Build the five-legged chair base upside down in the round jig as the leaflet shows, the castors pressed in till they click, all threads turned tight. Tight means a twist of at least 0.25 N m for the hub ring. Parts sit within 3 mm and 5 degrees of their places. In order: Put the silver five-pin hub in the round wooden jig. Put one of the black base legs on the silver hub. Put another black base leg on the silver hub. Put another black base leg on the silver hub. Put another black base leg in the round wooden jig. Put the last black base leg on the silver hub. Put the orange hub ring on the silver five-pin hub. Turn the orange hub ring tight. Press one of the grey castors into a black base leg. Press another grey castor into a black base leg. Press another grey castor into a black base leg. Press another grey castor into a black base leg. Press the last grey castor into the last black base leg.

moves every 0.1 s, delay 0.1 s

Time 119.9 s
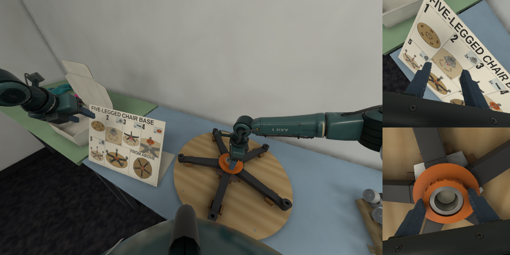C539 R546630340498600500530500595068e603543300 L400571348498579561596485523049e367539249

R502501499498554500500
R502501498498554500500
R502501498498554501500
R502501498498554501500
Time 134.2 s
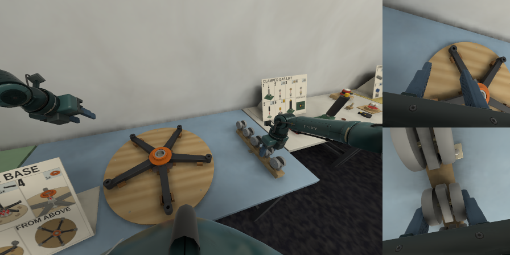C539 R597637356500600498596501529047e612549292 L400571348498579561596485523049e367539249

hold
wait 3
R499483500500501500500
R496467500500503500500
R487467499500509501500
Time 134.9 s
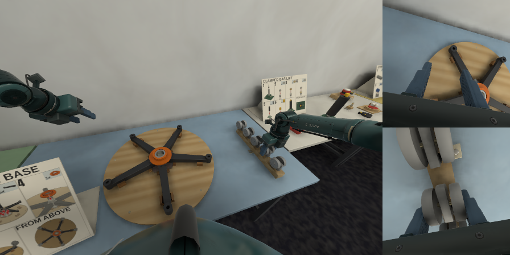C539 R596630356500600498596501527047e614546290 L400571348498579561596485523049e367539248

R478478498500516501500
R474487498499519500500
R474493498499519500500
R474496498500520500500
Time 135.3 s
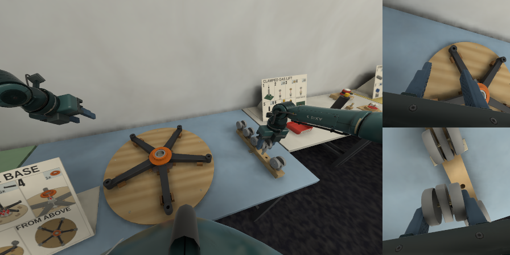C539 R587623356499600498600501505047e614543290 L400571348498579561596485523049e367539249

R474497498501520500500
R474497498500519500500
R474497498500519500500e491495508
R474497498500520500500e491494508
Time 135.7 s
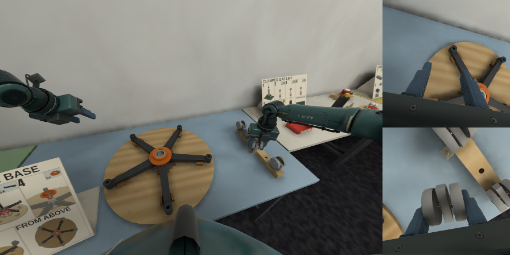C539 R575622354499600499596501472047e610541294 L400571348498579561596485523049e367539249

R474498497500520500500
R475497497500519500500
R475497498500519500500
R474497498500520500500
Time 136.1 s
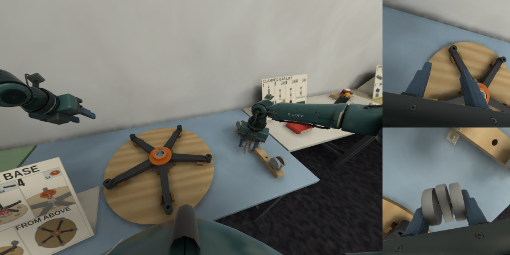C539 R565621353499600499586500449047e607540296 L400571348498579561596485523049e367539249

R474497498500520500500
R474497498500519500500
R474497498500519500500
R474497498500519500500
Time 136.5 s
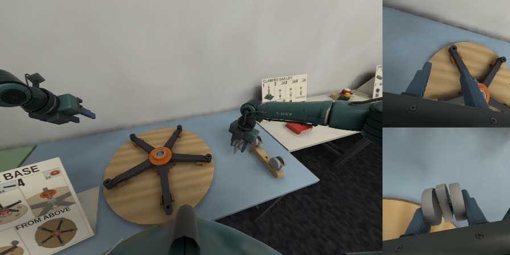C539 R552620352499600499564500423047e601539301 L400571348498579561596485523049e367539249

R475497498500519500500
R475497498500520500500
R474497498500520500500
R474497498500519500500e483495509
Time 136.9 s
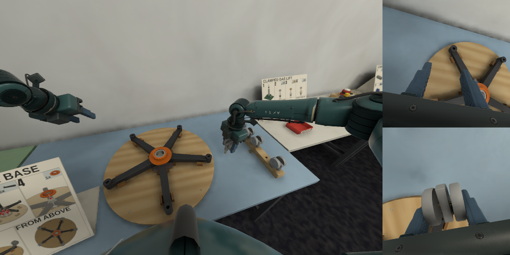C539 R542619351500600499542500409047e596538304 L400571348498579561596485523049e367539249

R475497498500519500500
R475497498500519500500
R475499498500519500500
R478502498500517500500
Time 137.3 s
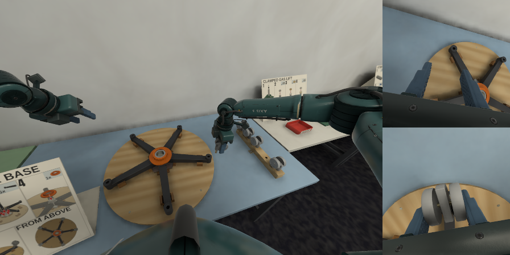C539 R531618350500600499514499401047e589537308 L400572348498579561596485523049e367539249

R483506498500513500500
R491509499500507500500
R497509500
hold
